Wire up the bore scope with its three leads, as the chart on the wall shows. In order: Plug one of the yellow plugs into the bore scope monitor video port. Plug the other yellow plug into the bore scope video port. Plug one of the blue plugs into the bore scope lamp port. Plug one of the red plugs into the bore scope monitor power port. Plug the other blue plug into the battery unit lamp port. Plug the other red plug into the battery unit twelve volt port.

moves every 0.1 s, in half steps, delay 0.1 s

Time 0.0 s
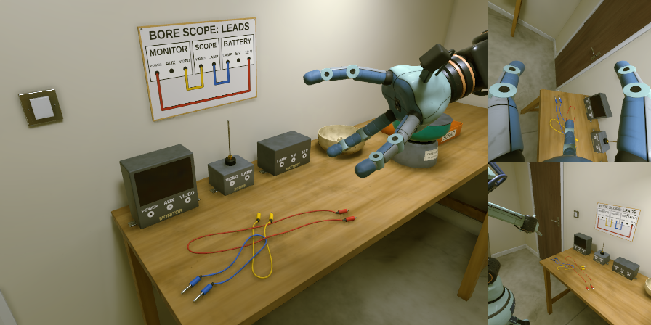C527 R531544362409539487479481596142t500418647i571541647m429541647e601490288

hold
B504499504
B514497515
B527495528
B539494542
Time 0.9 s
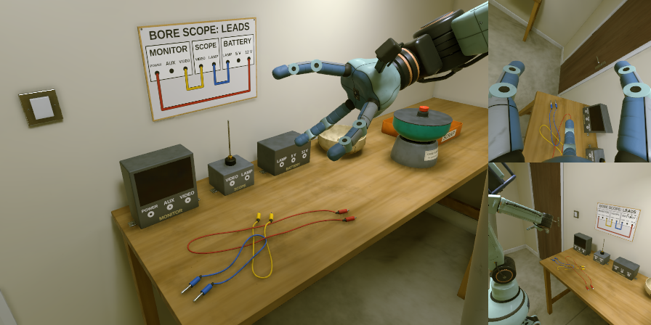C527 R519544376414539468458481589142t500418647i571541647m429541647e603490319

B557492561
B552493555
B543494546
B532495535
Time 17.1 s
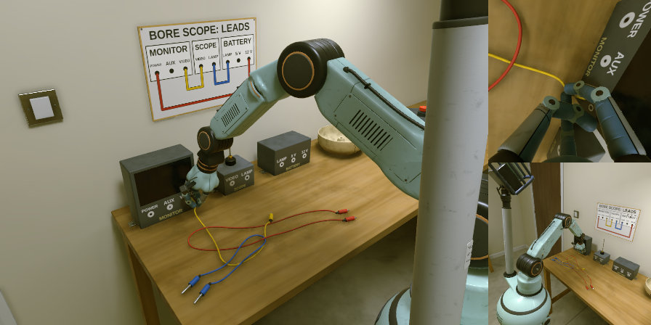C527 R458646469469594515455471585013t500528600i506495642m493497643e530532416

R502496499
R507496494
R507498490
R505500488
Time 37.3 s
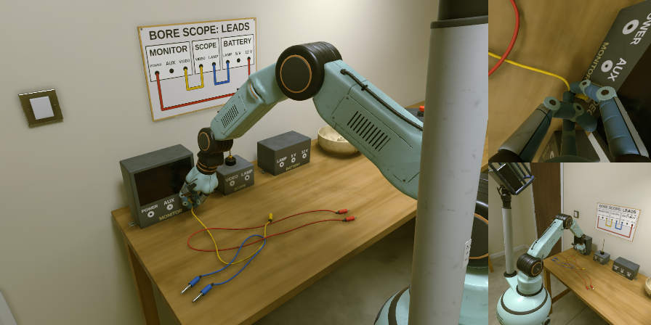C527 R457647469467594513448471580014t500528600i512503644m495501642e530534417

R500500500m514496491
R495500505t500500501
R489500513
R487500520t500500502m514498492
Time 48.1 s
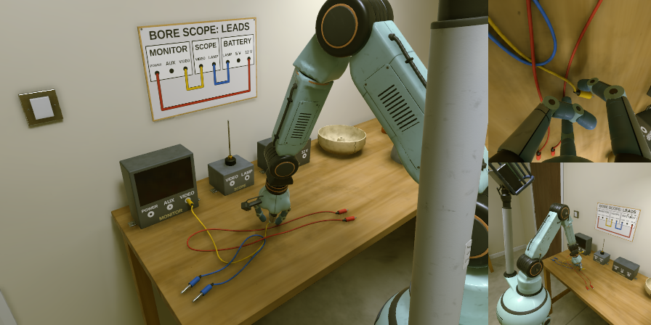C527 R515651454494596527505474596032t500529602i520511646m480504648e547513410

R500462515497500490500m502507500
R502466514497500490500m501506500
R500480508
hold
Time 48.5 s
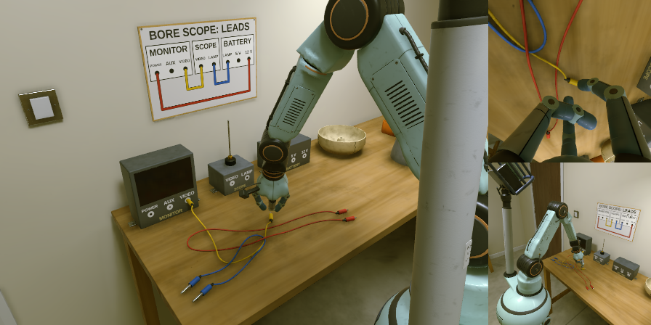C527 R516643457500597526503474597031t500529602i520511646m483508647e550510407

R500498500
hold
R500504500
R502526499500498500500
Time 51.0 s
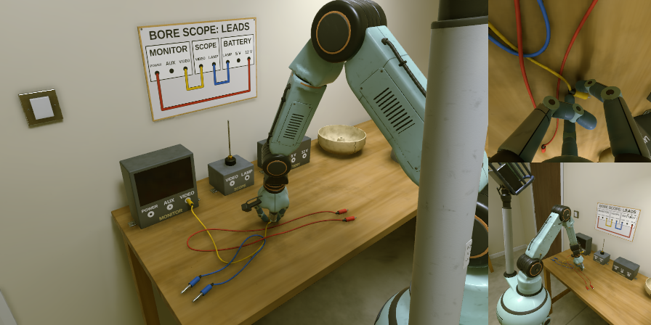C527 R516654458499597526497474597023t500529602i514508646m489506646e545516413

Ri488493495m512494493
Ri487495494m514495491
Ri489498496m514496492
Rt500499499i490499496m514498492
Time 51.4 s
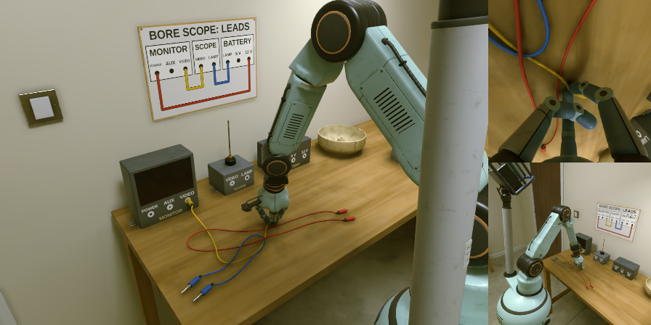C527 R516654458499597526497474597014t500529602i509502644m494500643e545516413

Ri491500496
hold
Rt500500501i491500496
hold
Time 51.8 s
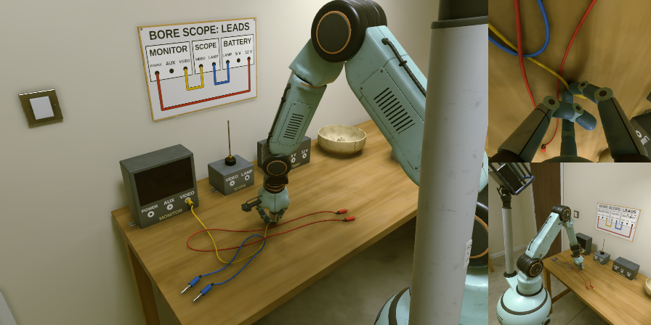C527 R516654458499597526497474597013t500528601i509502645m494500643e545516413

hold
R498476501
R497452503500496500500
R489450511500484500500
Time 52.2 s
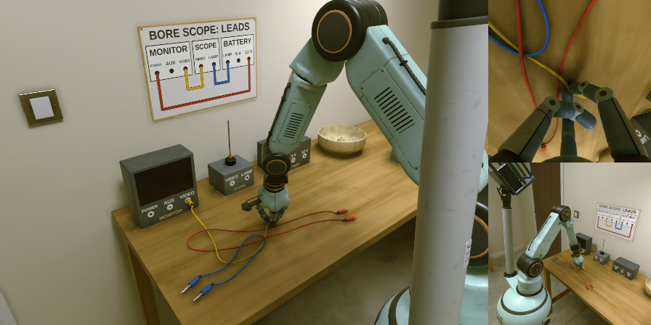C527 R516652458499597526498474597013t500528603i509502645m494500643e546515412

R477464523500472500500
R471480529500466500500
R469492531500464500500
R469498531502464501500
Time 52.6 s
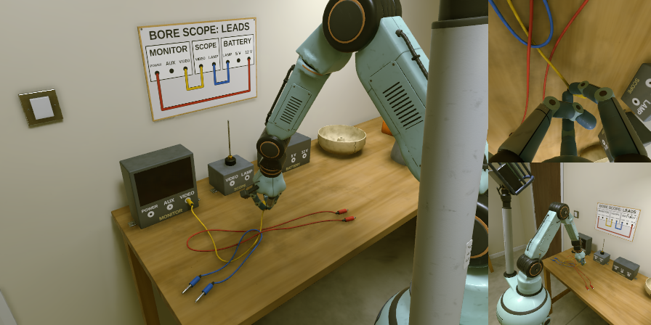C527 R512644462494597525480474595013t500528602i509502645m494500643e549511410

R469498531502462501500
R468498534500462500500
R465500539500464500500
R454506552501468502500
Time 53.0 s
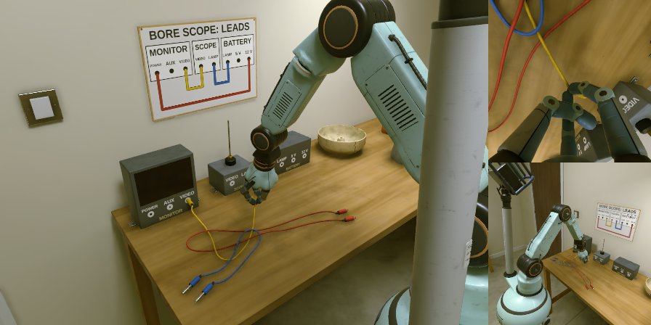C527 R505643469487597523455474585013t500528602i509502645m494500643e548515413

R446512567501474502500
R453514563500486500500
R464514549
R480508526
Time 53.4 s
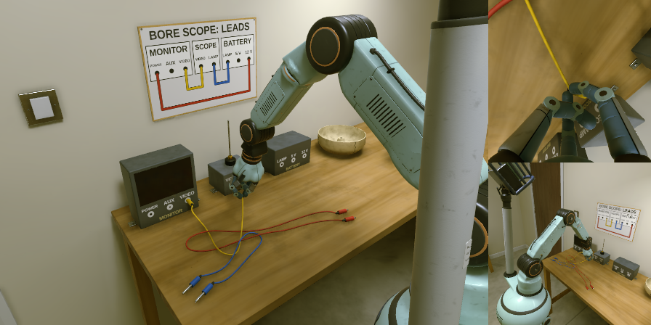C527 R494646482483597519440475576013t500528602i509502645m494500643e544524421

R494502508502500501500
hold
hold
R505490509
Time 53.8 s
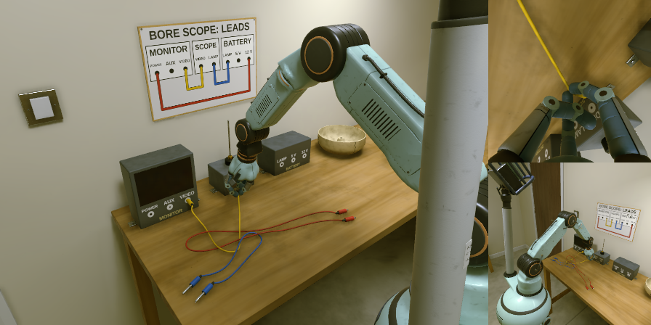C527 R492647485483596520440474576013t500528602i509502645m494500643e543527423

R510482520500502500500
R509486525
R505498526
R500504521
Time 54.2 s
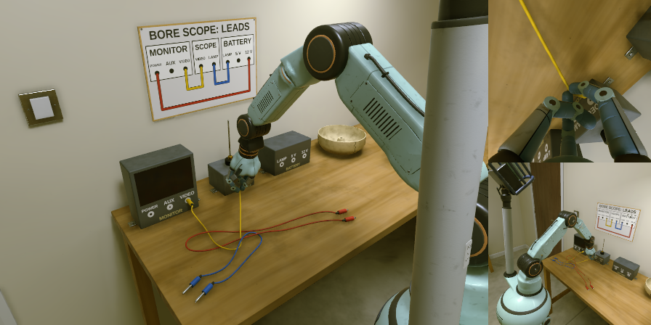C527 R493644488483596520441474576013t500528602i509502645m494500643e544526423

R498506515
R497506511
R498506509
R494502510
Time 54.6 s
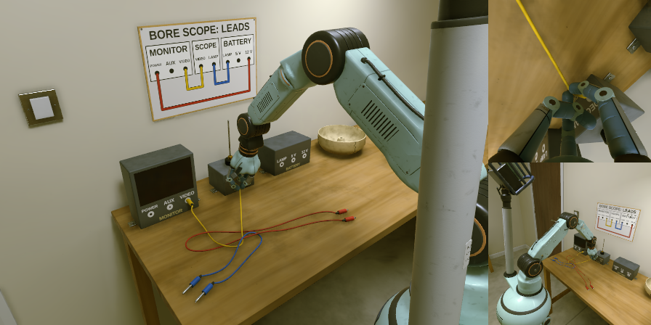C527 R493645492483596520441474576013t500528602i509502645m494500643e543529425

R491500511
hold
R497500505
hold
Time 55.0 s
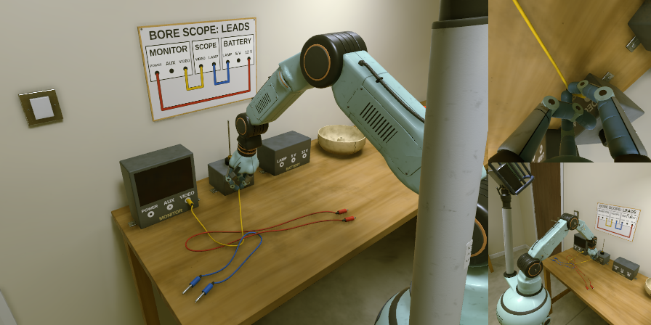C527 R492646494483597520441474576013t500528602i510500644m494498642e543531426

hold
R494500508
R491500513
R490502515
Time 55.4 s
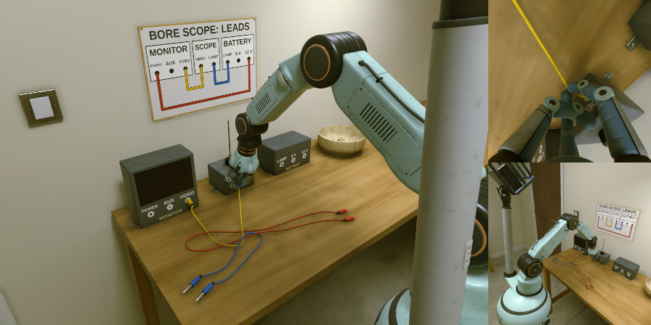C527 R492646494483597520441474576014t500528602i510499644m494497642e543531426

R490502515
R488500518t500500499
R488500518i490507499m512504495
R487502520t500500501i491509499m511506496
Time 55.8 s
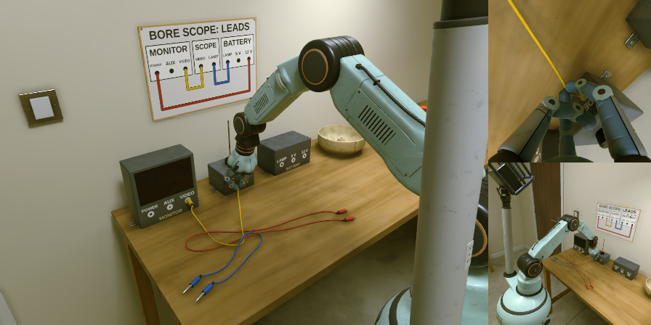C527 R490646496483597519441474576017t500528602i510494642m495492640e542534428

R486502523t500500501m511508497
R486502523i492511500m511509497
R485502521t500500498i490510499m513507495
R487502520
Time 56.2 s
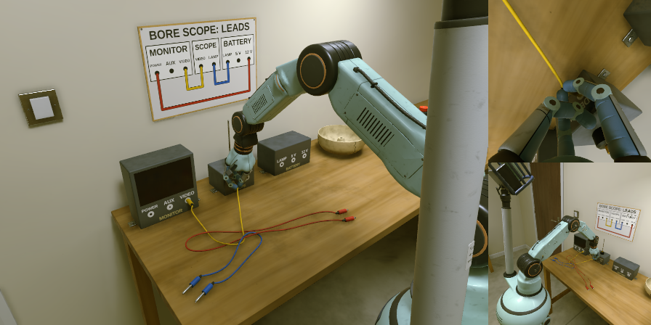C527 R489646498483597519440475576020t500528603i511491641m495490639e541535429

R490502515
R497500503
R504500493
R510500483
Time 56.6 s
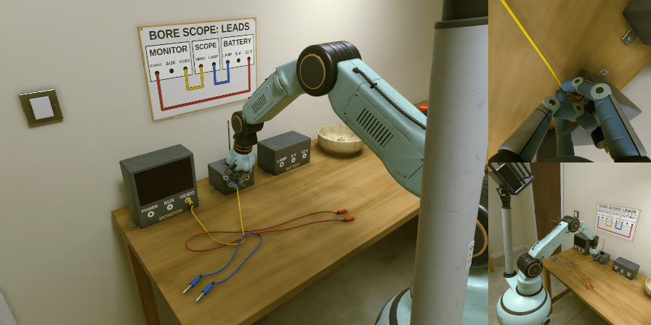C527 R489646498483597519440474576020t500528601i510490641m495489639e541535429

R513498480
R510498485t500500502i490504497m514501493
Ri490499495m515496490
R501500496i490495494
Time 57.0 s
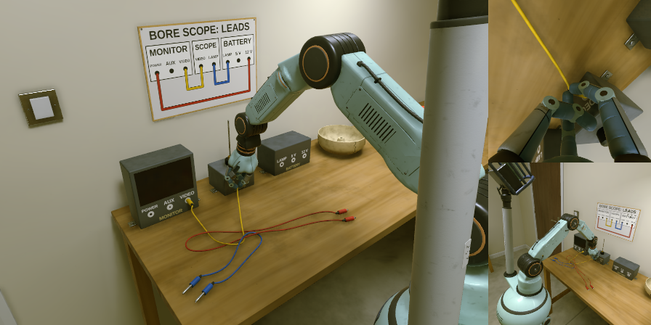C527 R491646495483596520441473576013t500528601i509503645m494500643e543531427

Rt500500498
Ri507504499m492505502
Rm493505500
Ri508504499m493506500
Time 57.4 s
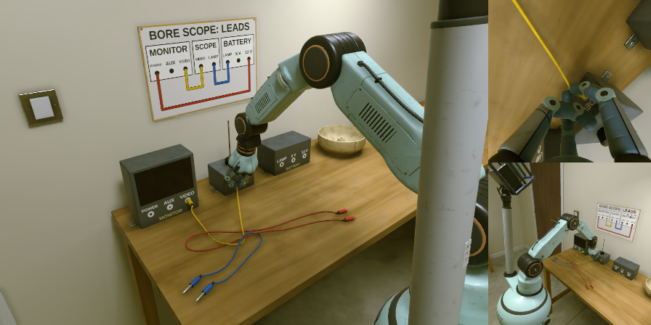C527 R491646495483596520441473576014t500528601i510504644m495499642e543531426

Ri510506501m491507502
Rt500500501i506505502m493506503
Ri503503503m495505504
Rt500500502i500501502m499502502
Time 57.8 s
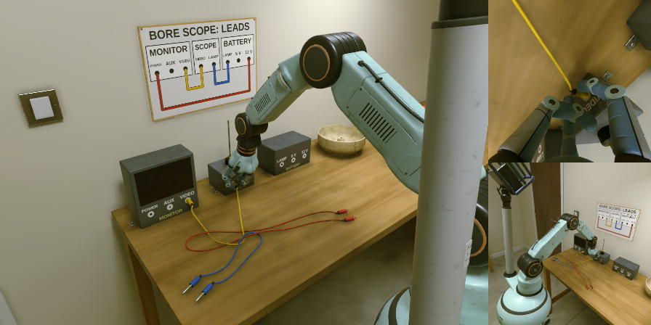C527 R491646494483596520441474576029t500528600i520510644m485507644e543531426

Rm500501501
hold
hold
R508482485
R516464469500496500500
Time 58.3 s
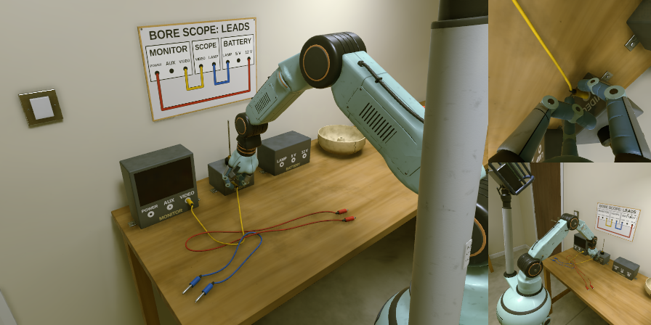C527 R491645494483596520441474576031t500528602i520511646m483509646e543531426

R510466454502484499500
R498480442501472498500
R487492439499466496500
R484498442499464496500
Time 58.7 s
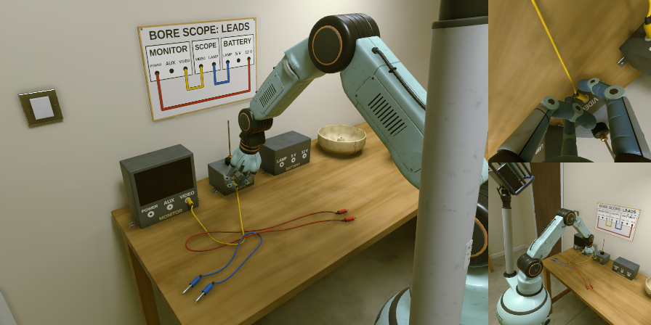C527 R493639483481596518430473566031t500528602i520511646m483509646e546522420

R482500443499462498500
R483498445499462498500
R484500444499464496500
R484500442501464496500
